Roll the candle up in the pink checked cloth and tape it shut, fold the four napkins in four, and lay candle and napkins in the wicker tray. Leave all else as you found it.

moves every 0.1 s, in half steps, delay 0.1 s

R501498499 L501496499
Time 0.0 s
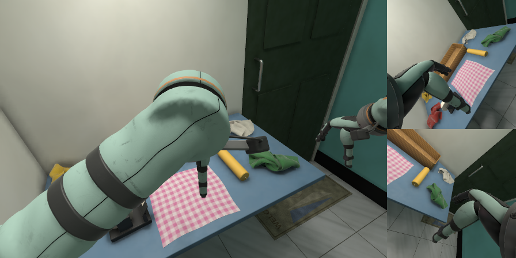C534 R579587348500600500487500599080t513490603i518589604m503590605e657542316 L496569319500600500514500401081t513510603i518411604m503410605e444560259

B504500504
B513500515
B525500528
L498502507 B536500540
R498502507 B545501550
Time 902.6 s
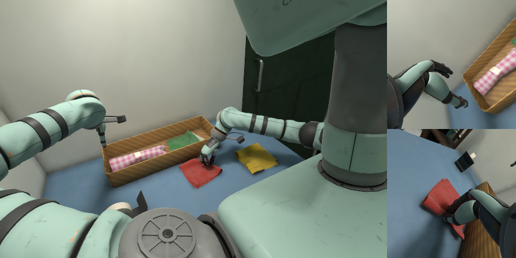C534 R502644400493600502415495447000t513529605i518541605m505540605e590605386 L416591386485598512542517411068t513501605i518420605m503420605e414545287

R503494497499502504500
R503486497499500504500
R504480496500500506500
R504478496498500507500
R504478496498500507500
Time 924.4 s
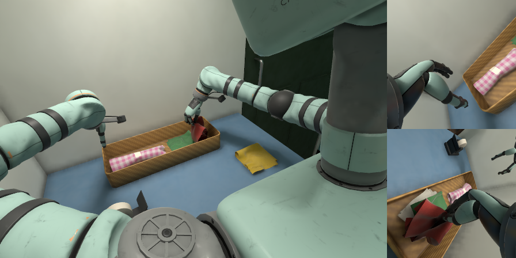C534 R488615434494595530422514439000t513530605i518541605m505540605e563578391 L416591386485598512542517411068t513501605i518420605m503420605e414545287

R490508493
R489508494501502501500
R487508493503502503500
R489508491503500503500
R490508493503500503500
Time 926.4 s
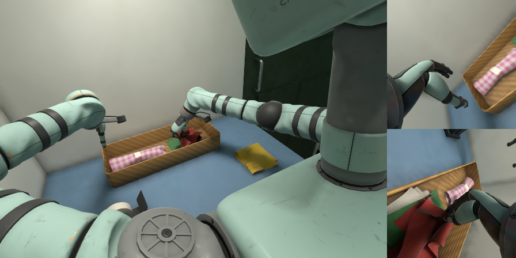C534 R473629430492592538416514448000t513530605i518541605m505540605e553583384 L416591386485598512542517411068t513501605i518420605m503420605e414545287

R493508493501506501500
R494506494
R499504496501504501500
hold
R503498497500500500500
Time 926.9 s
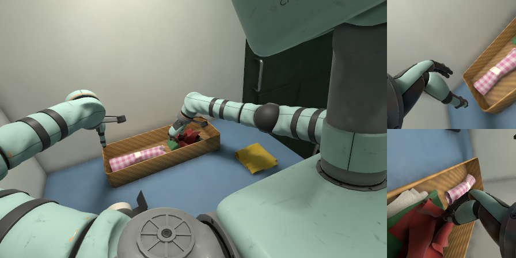C534 R470633429493592539413514452000t513530605i518541605m505540605e551584383 L416591386485598512542517411068t513501605i518420605m503420605e414545287

R504496499
hold
hold
R503498494
R501500496500502500500
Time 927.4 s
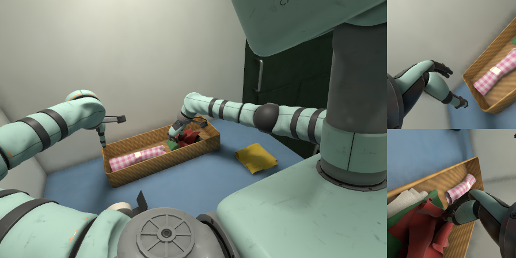C534 R470633429493592539413514452000t513530605i518541605m505540605e551583383 L416591386485598512542517411068t513501605i518420605m503420605e414545287

R500500494
R497500494501502499500
R497502494501504499500
R499502493
R499500493500502500500
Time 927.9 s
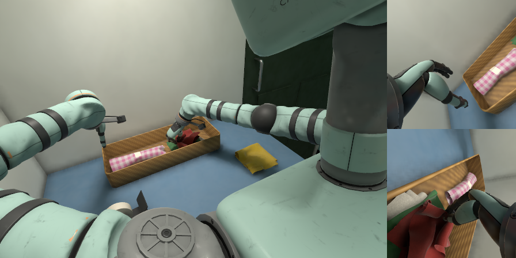C534 R468634428495592540412515454000t513530605i518541605m505540605e549583381 L416591386485598512542517411068t513501605i518420605m503420605e414545287

hold
R503496497
R504496496
hold
hold
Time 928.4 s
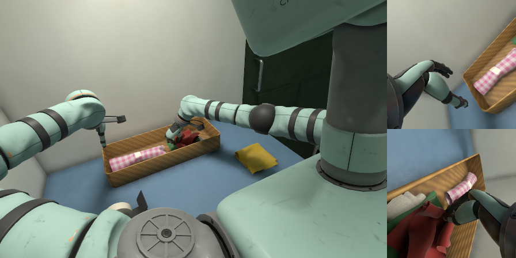C534 R467635428495592540412515455000t513530605i518541605m505540605e547582380 L416591386485598512542517411068t513501605i518420605m503420605e414545287

hold
hold
hold
R507496496
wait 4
Rt503526488i498486493m500493496
R504494496t501510495i499502499m499506499
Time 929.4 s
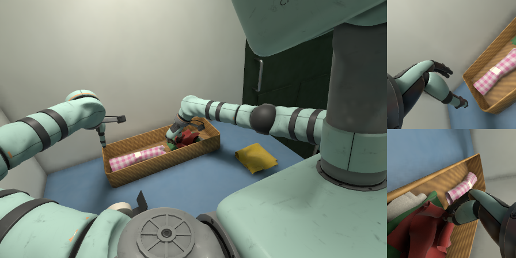C534 R468635428495592540412515455000t513530605i518541605m505540605e548583380 L416591386485598512542517411068t513501605i518420605m503420605e414545287

R501494496t500490499i500517501m499517501
Rt499482500i500522500m498523500
R503494494t499478501i500522499m498519500
R503494494500500503500t499487500i500512499m499512499
R503494494t500495500
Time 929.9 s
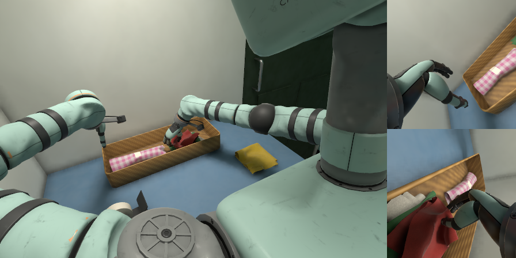C534 R467634428495592540412515455031t513518605i518561606m504561606e547582380 L416591386485598512542517411068t513501605i518420605m503420605e414545287

R503496494499500501500m500502500
R502496493499500501500
R502494493
hold
R501494496500500503500
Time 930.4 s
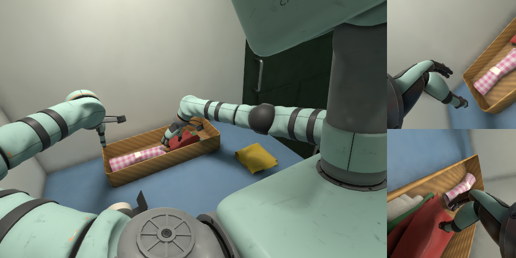C534 R466634427494592539412513455041t513512605i518566605m503566605e546582380 L416591386485598512542517411068t513501605i518420605m503420605e414545287

hold
hold
hold
R507482493499500501500t500498500i500503500m500503500
R510468493497500503500
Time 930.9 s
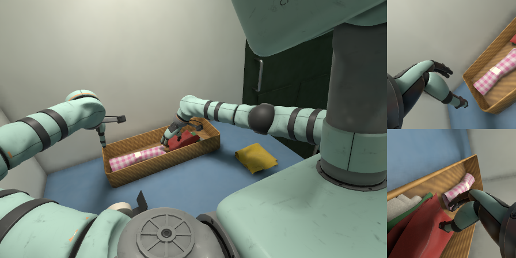C534 R465634427493592539412512455041t513512605i518566605m503566605e546582379 L416591386485598512542517411068t513501605i518420605m503420605e414545287

R514458495496500504500t500498500
R520448492493502504500
R527440488491502503500e538492527
R533440485491502503500
R538444482490502501500
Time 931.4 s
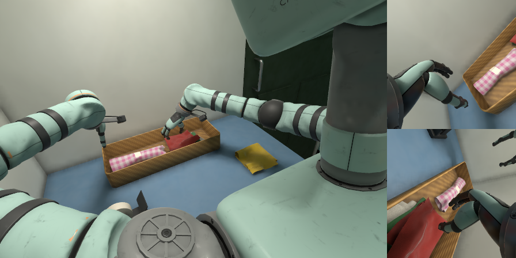C534 R470621425491594534411507455045t513511605i518569605m503569605e555582386 L416591386485598512542517411068t513501605i518420605m503420605e414545287

R543452481490502501500
R544468482490502501500
R547484485490500501500
R551492487492500500500
R555494488493500501500
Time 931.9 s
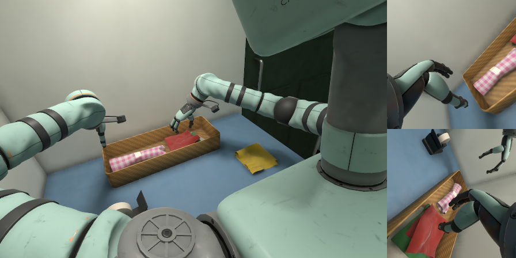C534 R481612420490596527410503456045t513511605i518569605m503569605e569584392 L416591386485598512542517411068t513501605i518420605m503420605e414545287

R560494490493500501500
R562496493493502501500
R564496494494502500500
R567496494494500500500
R569496494494500500500
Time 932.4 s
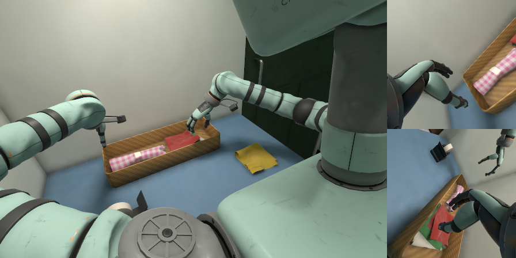C534 R498612418489597522409500458045t513511605i518569605m503569605e585588394 L416591386485598512542517411068t513501605i518420605m503420605e414545287

R569498494494500500500
R569498494494500500500
R568498495494500500500
R567498494494500500500
R567498494494500500500
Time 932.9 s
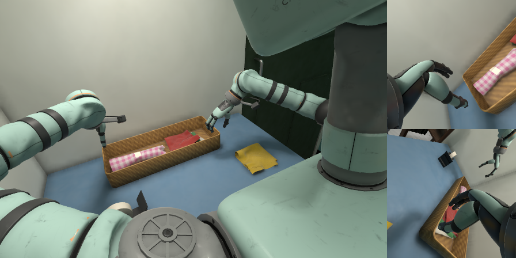C534 R516611417489598518409497458045t513511605i518569605m503569605e603589393 L416591386485598512542517411068t513501605i518420605m503420605e414545287

R564498494494500500500
R565500493
R567504491496500501500
R567506491494500500500
R567510491
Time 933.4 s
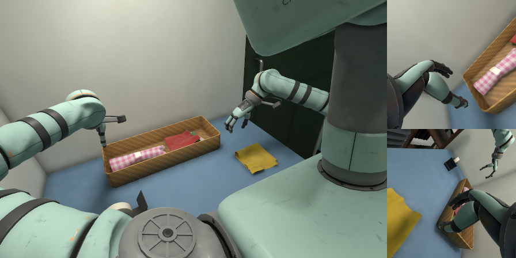C534 R534612414488598515409495458045t513511605i518569605m503569605e620589389 L416591386485598512542517411068t513501605i518420605m503420605e414545287

R568514490497502500500
R565516490496502501500
R561518491
R557520492496500499500
R551522495
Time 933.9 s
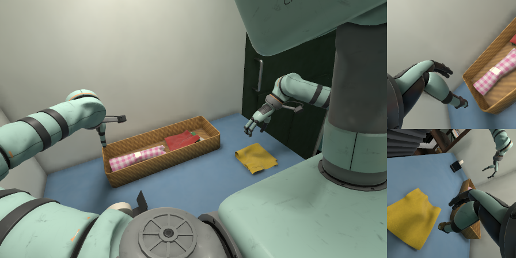C534 R552617412488598512409493459045t513511605i518569605m503569605e636589381 L416591386485598512542517411068t513501605i518420605m503420605e414545287

R542526498497500500500
R537530498496500501500e513518479
R530538499
R523546500497500500500
R516542499
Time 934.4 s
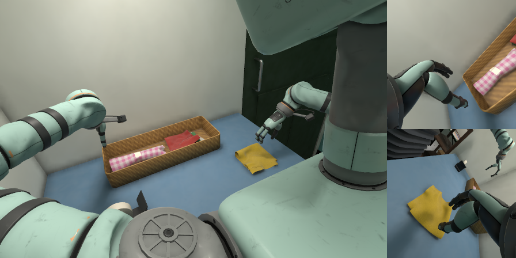C534 R562627412487599509409491459045t513511605i518569605m503569605e643592373 L416591386485598512542517411068t513501605i518420605m503420605e414545287

R510530499
R504514499500500500500
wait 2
R501496499
hold
R497492497t500506500i500494500m500495500
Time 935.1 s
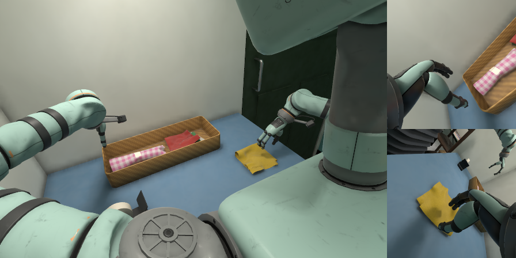C534 R564633412487599508409491460045t513511605i518569605m503569605e643595371 L416591386485598512542517411068t513501605i518420605m503420605e414545287

R489484497i500489500m500489500
R479474498503500500500
R470464498t500505500i500496500m500495500
R463458499503500500500t500504500i500498500m500498500
R459460501504500501500t500504500m500499500
